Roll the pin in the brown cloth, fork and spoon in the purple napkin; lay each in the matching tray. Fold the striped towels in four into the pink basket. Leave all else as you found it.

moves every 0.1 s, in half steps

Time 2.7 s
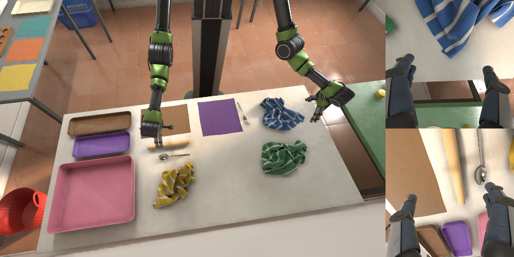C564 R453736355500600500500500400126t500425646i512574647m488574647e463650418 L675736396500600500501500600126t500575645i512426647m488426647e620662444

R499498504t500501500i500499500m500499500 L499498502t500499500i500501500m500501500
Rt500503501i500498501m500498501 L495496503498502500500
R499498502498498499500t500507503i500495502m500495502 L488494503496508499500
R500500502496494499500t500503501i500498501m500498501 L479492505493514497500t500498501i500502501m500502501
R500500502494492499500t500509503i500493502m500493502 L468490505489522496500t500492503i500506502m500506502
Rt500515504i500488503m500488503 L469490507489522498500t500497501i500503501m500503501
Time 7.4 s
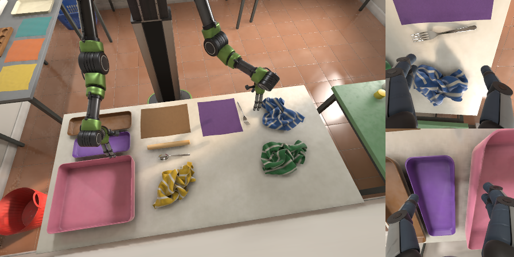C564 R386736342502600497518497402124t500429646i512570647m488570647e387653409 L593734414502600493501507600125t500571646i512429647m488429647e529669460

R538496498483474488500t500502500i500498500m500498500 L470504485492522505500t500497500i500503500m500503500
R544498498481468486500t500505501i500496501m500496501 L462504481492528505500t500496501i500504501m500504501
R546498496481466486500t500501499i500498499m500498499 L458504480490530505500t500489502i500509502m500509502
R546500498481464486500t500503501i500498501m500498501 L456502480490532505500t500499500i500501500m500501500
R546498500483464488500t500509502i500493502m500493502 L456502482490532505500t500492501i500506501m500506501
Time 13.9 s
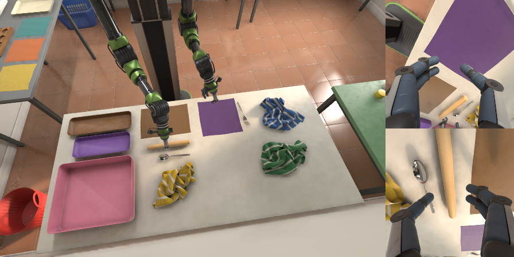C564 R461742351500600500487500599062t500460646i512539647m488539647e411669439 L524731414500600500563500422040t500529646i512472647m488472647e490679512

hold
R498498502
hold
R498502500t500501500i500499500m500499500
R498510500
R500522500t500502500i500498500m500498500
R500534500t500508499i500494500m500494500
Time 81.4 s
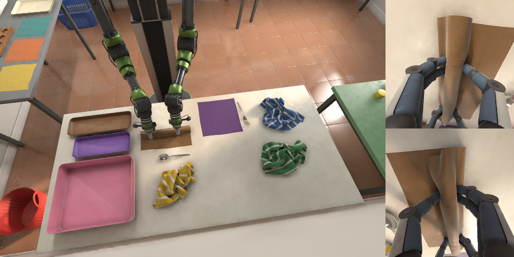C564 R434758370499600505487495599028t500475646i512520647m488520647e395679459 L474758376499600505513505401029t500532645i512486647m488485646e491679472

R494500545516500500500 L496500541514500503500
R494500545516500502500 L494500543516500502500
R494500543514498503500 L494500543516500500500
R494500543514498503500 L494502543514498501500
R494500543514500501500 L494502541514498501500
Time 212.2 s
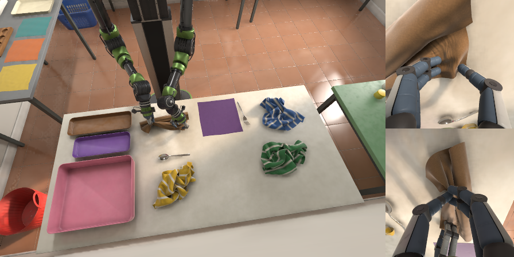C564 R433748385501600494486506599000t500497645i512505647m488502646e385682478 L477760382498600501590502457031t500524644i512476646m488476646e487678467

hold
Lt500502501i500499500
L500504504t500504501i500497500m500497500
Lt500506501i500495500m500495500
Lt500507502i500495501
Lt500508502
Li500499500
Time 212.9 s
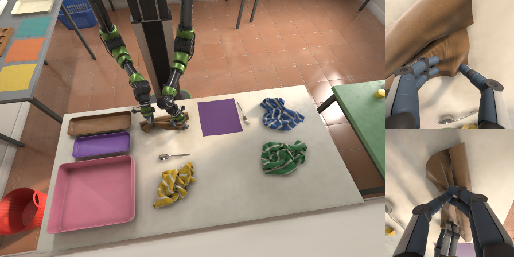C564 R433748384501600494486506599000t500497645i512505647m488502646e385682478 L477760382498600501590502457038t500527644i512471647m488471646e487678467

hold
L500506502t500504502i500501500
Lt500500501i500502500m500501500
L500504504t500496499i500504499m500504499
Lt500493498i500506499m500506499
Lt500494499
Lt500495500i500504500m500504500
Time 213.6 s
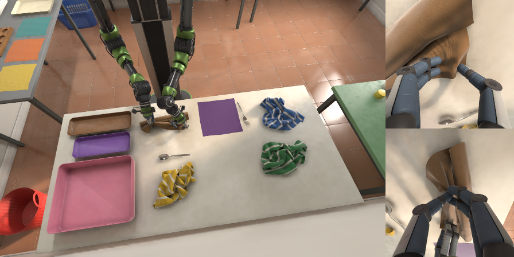C564 R434748384501600494486506599000t500497645i512505647m488502646e385682478 L477760382498600501590502457030t500523643i512476646m488475645e487678468

L498502502
L498504504t500500501i500501500m500501500
Lt500502501i500499500m500499500
Lt500504502i500498501m500498501
hold
L498504502502500502500m500500501
Li500501500m500500501
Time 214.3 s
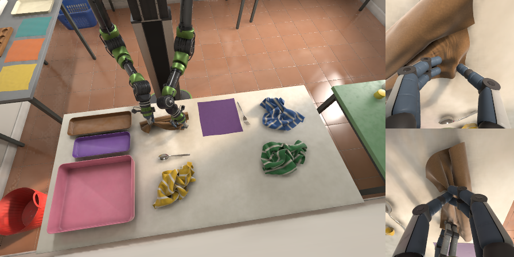C564 R433748385501600494486506599000t500497645i512505647m488502646e385682478 L476760382498600501590502457029t500522644i512476647m488475646e487678467

Lt500500501m500501500
L500504504t500496499i500505499m500504499
L500504504500500502500t500492498i500507498m500507498
L498504504t500491498i500508498m500508498
Lt500491498i500508498m500508498
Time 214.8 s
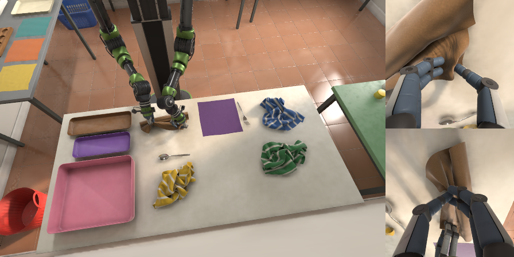C564 R433748384501600494486506599000t500497645i512505647m488502646e385682478 L476760382497600501590503457019t500517643i512481645m488480646e487678467

L498500502500500502500t500495499
L498502502
Lt500501501i500501501m500501501
L500504502t500502501i500499501m500499501
Lt500505503i500497502m500498502
Lt500507503i500496502m500497502
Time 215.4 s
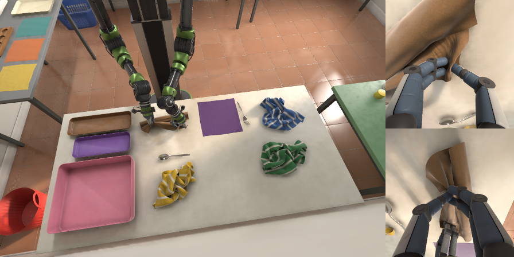C564 R433748385501600494486506599000t500497645i512505647m488502646e385682478 L476761382496600501590504457007t500511642i512487645m488486645e487678467

L498504502500500502500
Lt500506503
Lt500506503
L500506504t500502501i500501500m500501500
L500504504t500498500i500504499m500504499
Lt500493498i500508498m500508498
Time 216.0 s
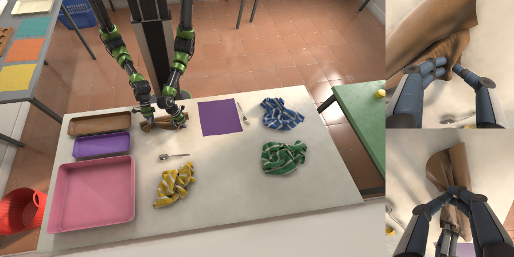C564 R433748385501600494486506599000t500497645i512505647m488502646e385682478 L476760382496600501590504457011t500513644i512485646m488484646e487678468

L500504504502500502500t500491497i500509497m500509497
L498502504t500491497i500509497m500509497
hold
L498502502t500496499i500504499
L498502502500500502500t500497499m500504499
Lt500496499i500504499m500505499
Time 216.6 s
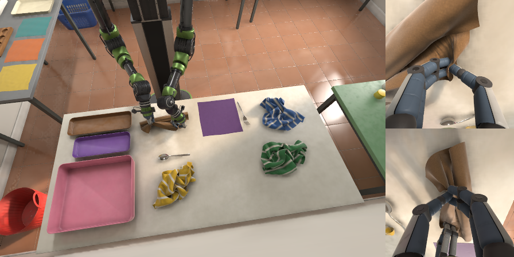C564 R433748384501600494486506599000t500497645i512505647m488502645e385682478 L475761382495600502590506457000t500506642i512493644m488492644e487678467

L500504502
Lt500494498i500506498m500506498
L498504504500500502500t500493497m500507498
Li500507498
L498504504502500502500t500493497
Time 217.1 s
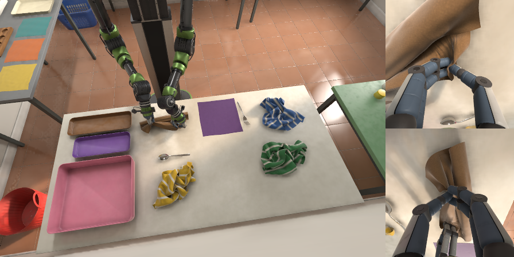C564 R433748384501600494486506599000t500497645i512505647m488502645e385682478 L475761383493600502590507457000t500506642i512493644m488493645e487678468

L500504502502500502500
L500504502502500504500t500492497
Li500507497m500507497
hold
hold
hold
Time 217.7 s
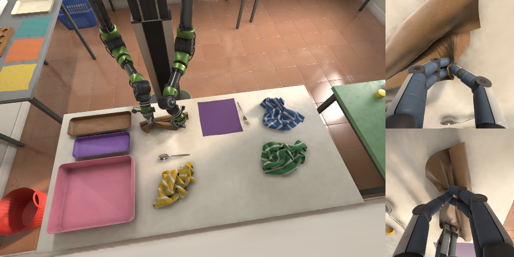C564 R433748384501600494486506599000t500497645i512505647m488502645e385682478 L475761382492600504590509457000t500506642i512493645m488493645e488678467

hold
L498498504
L499494506500500498500
L499488510498498496500
L499478512
L500472516496500496500t500492496
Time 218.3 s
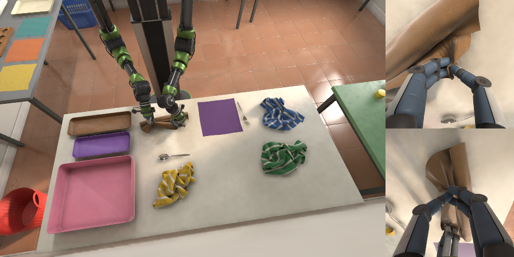C564 R433748384501600494486506599000t500497645i512505647m488502645e385682478 L475758384493600503590507457000t500506642i512493645m488493645e488678469

L500468516496502496500
L500470518495506494500
L500470520497508494500
L498472522495510494500
L498474524495510494500
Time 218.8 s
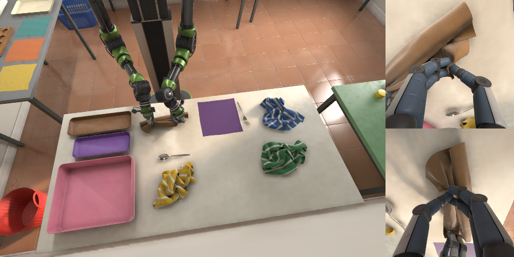C564 R433748384501600494486506599000t500497645i512505647m488502645e385682478 L475753387497600500589503454000t500506642i512493645m488493645e489680475

L498478526493512495500
L498482526493514495500
L498486524493514495500
L500490520495512494500
hold
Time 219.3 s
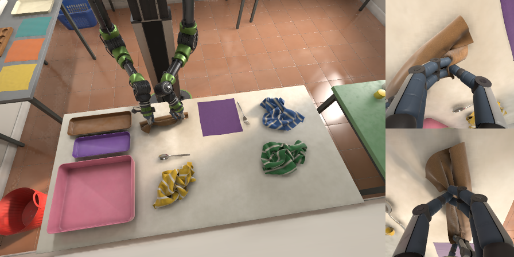C564 R433748385501600494486506599000t500497645i512505647m488502645e385682478 L475749392501600496584497445000t500506642i512493645m488493645e491681483

hold
hold
hold
R498498504 L498496504498504500500
R499496508498500500500 L499494508496508500500
R497496512496500498500 L499494514494512501500
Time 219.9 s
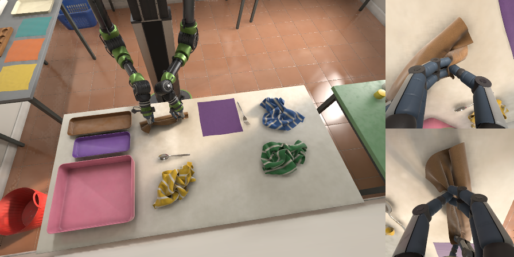C564 R433748385501600493486507599000t500497645i512505647m488502645e385682478 L475749393501600494582496442000t500506642i512493645m488493645e492681485

R498496516494500499500 L498492520492516499500
R498496518492500499500 L498494524492520497500
R498496518492500499500 L498494524490522497500
R496498518490500499500 L498496524490522497500
R494500521490500499500 L498498524490522497500
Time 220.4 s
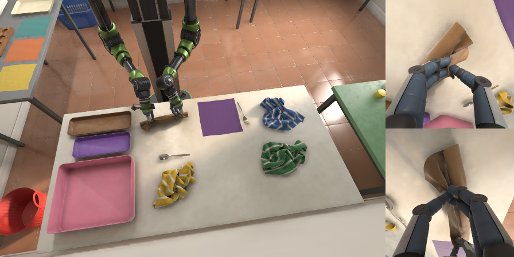C564 R433748388501599488487512598000t500497645i512505647m488502645e382681482 L474748397501599488572490432000t500506642i512493645m488493645e496682493

R494500521490500499500 L498500524490522497500
R496502520490500497500 L498502524489522495500
R496506520488500497500 L498506524487522495500
R496508518488500497500 L498508522487522495500
R494510521488500499500 L498510522487522493500
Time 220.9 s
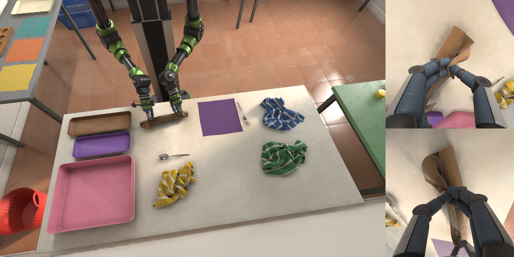C564 R432749392503598480487521597000t500497645i512505647m488502645e378681488 L474749402502598479560482422000t500506642i512493645m488493645e500681502

R494512519488500499500 L498512522487520493500
R494514521488500499500 L498512522489520493500
R494514521488500497500 L498514522489520493500
R494516521488500497500 L498516522489520493500
R494516519490500499500 L498518522489518493500
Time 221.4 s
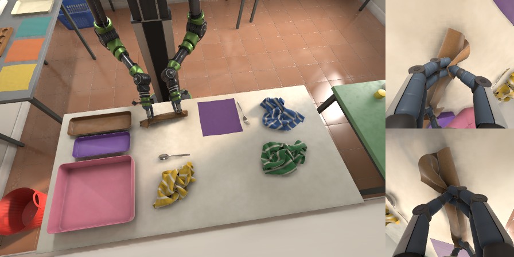C564 R431751395504596472487528595000t500497645i512505647m488502645e373680492 L474751405504596472548473416000t500506642i512493645m488493645e504680508

R496514516492500499500 L498514518491516495500
R497512512494500499500 L499512514494512497500
hold
hold
hold
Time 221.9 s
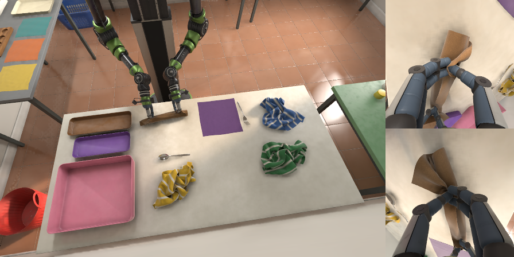C564 R430753397505595468487533594000t500497645i512505647m488502645e371679493 L473754408504594467540469414000t500506642i512493645m488493645e507679511

hold
R500500502
R498500504 L500500502
R499500506 L501500506502502498500
R497500508500500502500 L499500508502506498500
R497502510 L499500512502508496500
R495502515 L499500514502508496500
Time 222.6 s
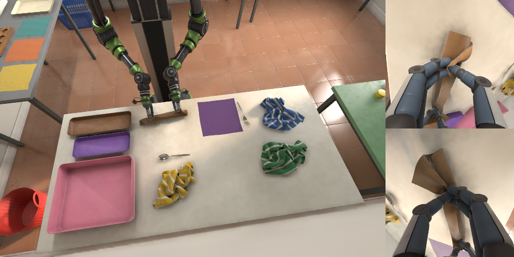C564 R430754398504595468487532594000t500497645i512505647m488502645e371679494 L473754409504595468538469413000t500506642i512493645m488493645e507679511

R495502515 L500500516502508496500
R496502516 L500500516500508498500
R495502515 L499502514500508498500
R495502515 L501502514500506498500
R495502515 L499504514502506498500
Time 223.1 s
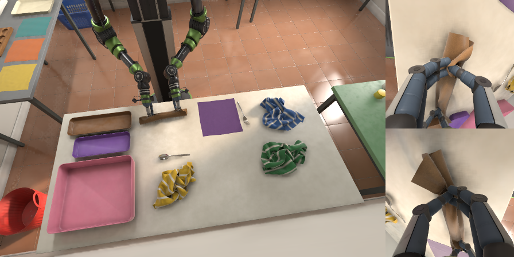C564 R429754401504595468487532594000t500497645i512505647m488502645e369678495 L473754411504595468533468411000t500506642i512493645m488493645e509678513

R493504515 L500504516502506498500
R493504515 L500504516500506498500
R493506515 L500506516500506498500
R493506515 L501506514500506498500
R493508513 L501508514
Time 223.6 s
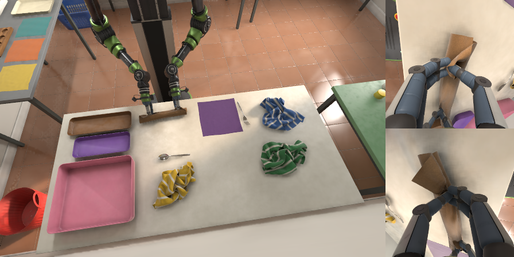C564 R428755404504595468487532594000t500497645i512505647m488502645e367678496 L473755414504595468528468409000t500506642i512493645m488493645e511677515

R495508513 L501508514
R495510513 L501508514502502498500i500508497
R495510513 L501510514
R495510511502500502500 L501510512
R495510511504500502500 L501510512504500500500
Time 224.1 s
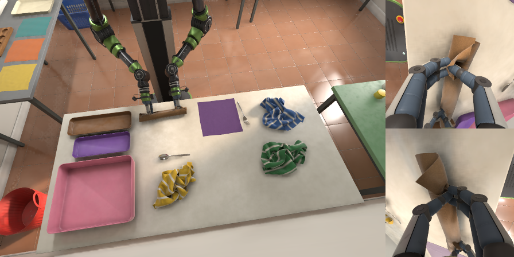C564 R427757407504595468487532594000t500497645i512505647m488502645e366677497 L473757417504595469526469409000t500506642i512493645m488493644e512677515

R495508511 L503508510
R495508509504500502500 L503508510504500500500
R495506507
L502502504502500500500
hold
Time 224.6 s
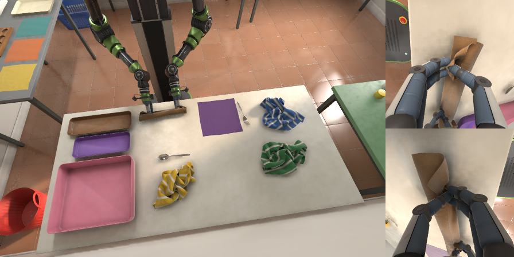C564 R427758408504595471487530595000t500497645i512505647m488502645e366677497 L472758418504596471526471408000t500506642i512493645m488493644e512677516

hold
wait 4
L502500502
R498500502t500514492 L502500504
R498500504t500509495i500491496m500496498 L501502506t500495499i500505498m500504499
R499500506500500500500t500501498i500497498m500501500 L501502506500498498500t500503502i500498500m500498501
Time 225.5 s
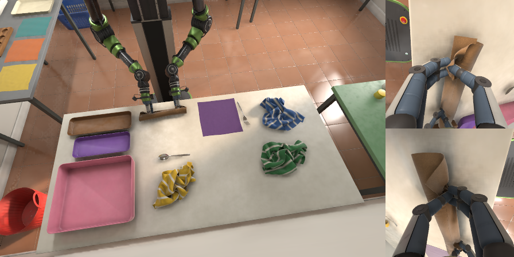C564 R427758408504596471487530595000t500497645i512505647m488502645e365677497 L472758418503596471526471408000t500506642i512493646m488493645e512677516

R497500508t500490500i500507499m500510501 L501500508t500508503i500494501m500494502
R499500508t500494500i500503499m500505501 L499498506t500511503i500492501m500492502
Rt500486501i500511500m500513501 L499498506t500510502i500492501m500492501
R501498506502500500500t500494501i500505501m500505501 L497500506t500506501
R501498506t500492500i500509500m500509500 L499500506t500504500i500496500m500495500
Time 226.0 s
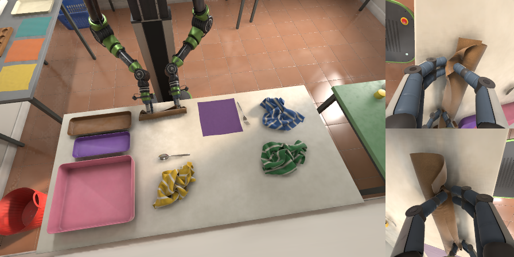C564 R427759410504596471487529595010t500485645i512513646m488513646e365677497 L472758420505596471527471408014t500516646i512485646m488485646e513677516

R499498506t500497500i500504500m500504500 L499500506502500500500t500504500i500496500m500496500
R499500506502500500500t500494500i500506500m500506500 L499498506t500504500i500496500m500496500
R499500508 L499498506504500502500t500504500i500496500m500496500
R499498512504500502500t500494500i500505500m500506500 L499498510504500502500t500504500i500496500m500496500
R500496516506500501500i500504500m500504500 L498498516506502501500t500504500i500496500m500496500
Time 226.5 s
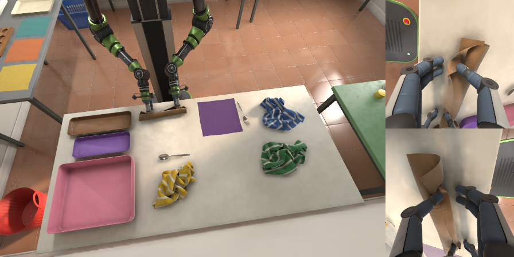C564 R426758411504596472487528595022t500480645i512519647m488519647e364677497 L472758421504596472527472408024t500521646i512480646m488480646e514677516

R498492520510500501500t500495500i500505500m500505500 L498494522510506499500t500504500i500496500m500496500
R496488522514500503500i500504500m500504500 L496488524514508499500t500504500i500496500m500496500
R497480514516500502500t500496500i500504500m500504500 L498480516518510500500t500504500i500496500m500496500
R500472504518500502500t500496500i500504500m500504500 L496472504518510500500t500504500i500496500m500496500
R501464492518500502500 L497464490518510502500
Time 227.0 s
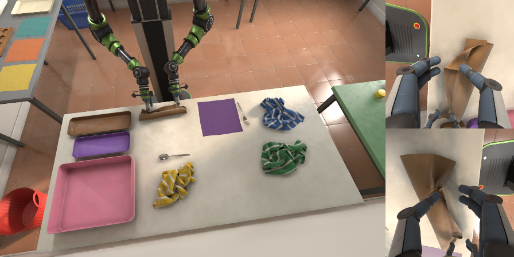C564 R426755415502598482487518597036t500473645i512525647m488526647e364676498 L472756425503598482522482404036t500527646i512474647m488474647e514676518

R502460484518500502500t500497500i500504500m500504500 L496460480516510502500t500503500i500497500m500497500
R504462478516500502500 L498462476516506502500
R504466474516500502500t500497500i500503500m500503500 L499466472516504502500t500503500i500497500m500497500
R503472472516500502500t500498500 L499470470516502502500
R505476467514500501500t500498500i500502500m500502500 L499476468514500501500i500498500m500498500
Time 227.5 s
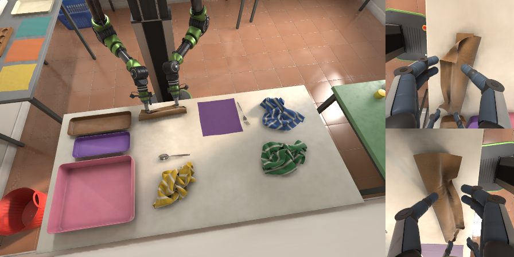C564 R427748410500600494487506599044t500469645i512530647m488530647e370678496 L471748420501600494518494402044t500531646i512470647m488470647e508678515

R505482471510500501500m500501500 L499482472512500501500
R504488478508500501500 L500488478
R501492488
L500496496502500500500
R500498500
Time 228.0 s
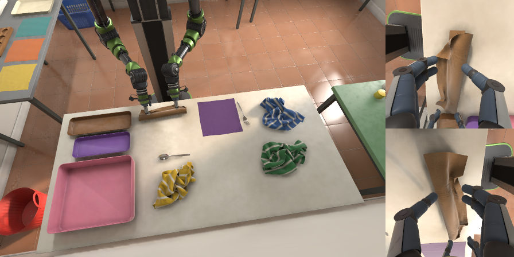C564 R427746406500600501487499599046t500468645i512531647m488531647e375680492 L471746416500600500518500402045t500532646i512469647m488469647e504679511

hold
hold
R506500501t500499500i500501500m500501500 L508492499500496500500
R512500501500498500500t500497500i500503500m500503500 L516484498500492500500
R522500502500496500500 L530472499500488500500
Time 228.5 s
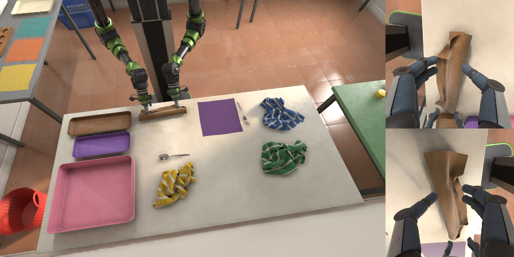C564 R428746406500600500487499599047t500467645i512532647m488531647e375680492 L472745416500600501519500402045t500532646i512469647m488469647e504679511

R528498503t500496500i500504500m500504500 L540464498498484500500
R534498503498496500500t500498500 L550458497498480500500
R538500502498494500500t500497500i500503500m500503500 L556458495498478500500
R540500502 L562462494500476500500
R540502502500496498500t500497500i500503500m500503500 L564466494500476500500
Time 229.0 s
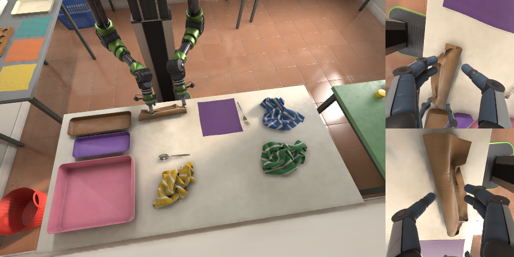C564 R434746406499600500483500599055t500464645i512535647m488535647e376680488 L481738415500600500531500405045t500532646i512469647m488469647e502679514

R540504502500496498500 L564470492500474500500
R541508504500496500500t500497500i500503500m500503500 L565472490500474500500
R540510502500496500500t500498500 L567474488500474498500
R538512502500496500500t500498500i500502500m500502500 L567478488500474498500
R536516503 L567480488500474498500
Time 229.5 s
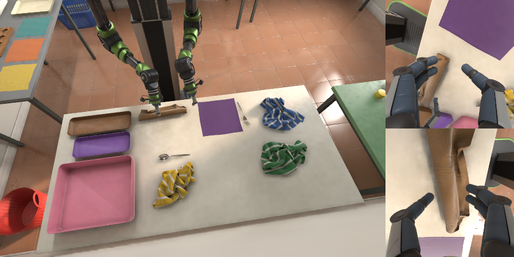C564 R444748406500600500480500598061t500460645i512539647m488538647e379681483 L496731412499600500550500414045t500532646i512469647m488469647e498679513

R536516503m500502500 L565484488500474498500
R528516503500498500500i500501500m500501500 L555488491500478500500
R522512502 L542492494500484500500
L524496496
L510498499500496498500
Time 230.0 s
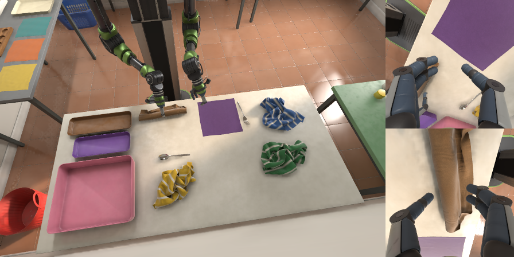C564 R450751406500600500479500598063t500459645i512540647m488540647e382681480 L507729410499600500562500422045t500532646i512469647m488469647e495680510

hold
hold
L498498502
hold
R500502500
R500504500
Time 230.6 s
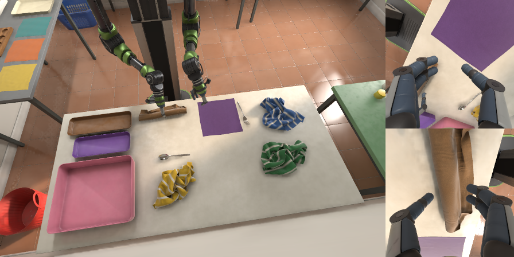C564 R450751406500600500479500598063t500459645i512540647m488540647e382681480 L508729410500600500563500422045t500532646i512469647m488469647e495680510

R500508498
R500510498
R500512498500500498500
R500514498
R500514500
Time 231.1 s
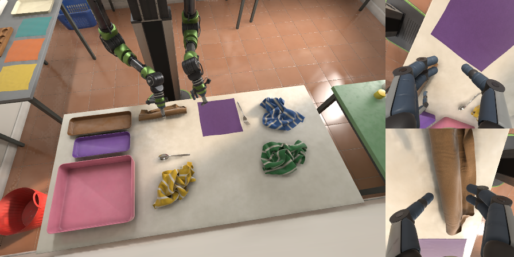C564 R450753406500600500479500598063t500459645i512540647m488540647e383682479 L508729410500600500563500422045t500532646i512469647m488469647e495680510

R500514500
R500514500
R498514502
R498512502
R498512502
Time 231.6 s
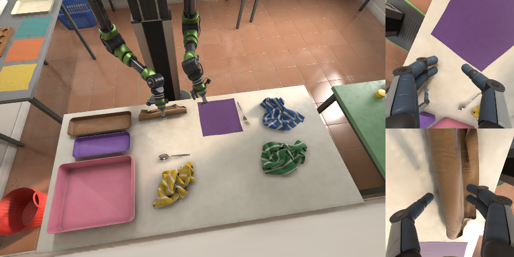C564 R450756405500600500479500598063t500459645i512540647m488540647e384682479 L508729410500600500563500422045t500532646i512469647m488469647e495680510

R500514502
R500512502
R500510502
R498506502
R498504502
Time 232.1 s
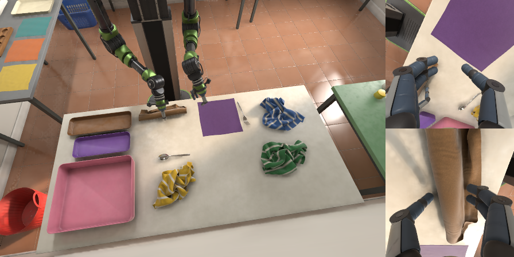C564 R450759405500600500479500598063t500459645i512540647m488540647e384682479 L508729410500600500563500422045t500532646i512469647m488469647e495680510

hold
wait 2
Rt500504500i500496500m500496500
Rt500505500i500495500m500495500
Rt500505500i500495500m500495500
Rt500505500i500495500m500495500
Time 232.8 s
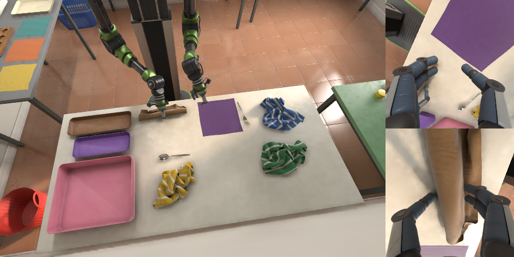C564 R450759405500600500479500598055t500463645i512536647m488536647e384682478 L508729410500600500563500422045t500532646i512469647m488469647e495680510

Rt500505500i500495500m500495500
Rt500505500i500495500m500495500
Rt500505500i500495500m500495500
Rt500505500i500495500m500495500
Rt500505500i500495500m500495500
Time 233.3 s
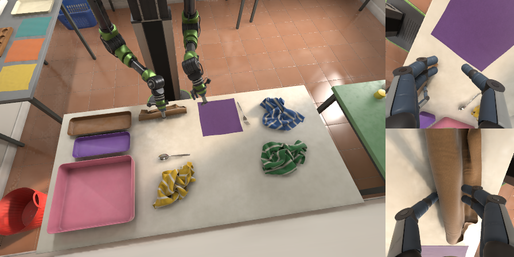C564 R450759405500600500479500598042t500470645i512529647m488529647e384682479 L508729410500600500563500422045t500532646i512469647m488469647e495680510

Rt500505500i500495500m500495500
Rt500505500i500495500m500495500
Rt500505500i500495500m500495500
Rt500505500i500495500m500495500
Rt500505500i500495500m500494500
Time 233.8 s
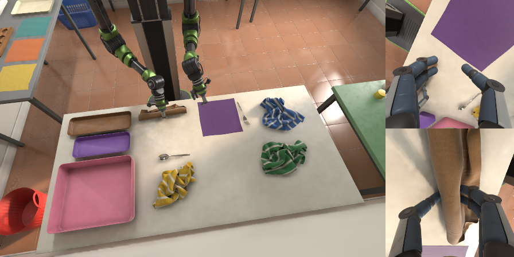C564 R450759405500600500479500598031t500475646i512524647m488524647e384682479 L508729410500600500563500422045t500532646i512469647m488469647e495680510

Rt500506500i500494500
Rt500501499i500493499m500493499
Ri500493499m500492499
Ri500492499
Ri500492499m500492499
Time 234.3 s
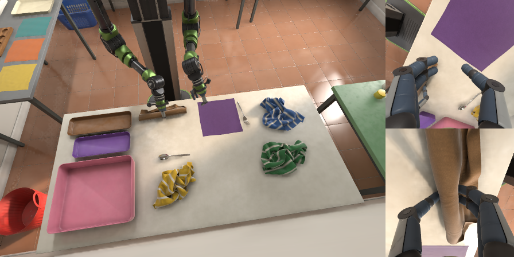C564 R450759405500600500479500598030t500473646i512520648m488520648e384682479 L508729410500600500563500422045t500532646i512469647m488469647e495680510

Rt500502499i500492499m500492499
Ri500492499m500492499
Rt500510497i500491497m500492497
Rt500519494i500486494m500487494
Rt500526491i500481492m500482492
